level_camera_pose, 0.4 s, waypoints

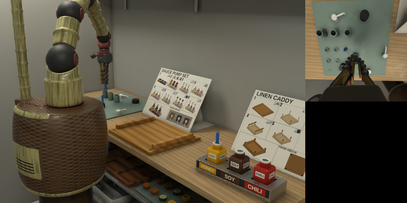R -294 488 2157, 0 100 0, 65 1 -76, 9. Base. Camera 664, 0 28 96, 100 0 0
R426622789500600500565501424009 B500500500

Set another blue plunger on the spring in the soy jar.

R447615758500600500563500422006
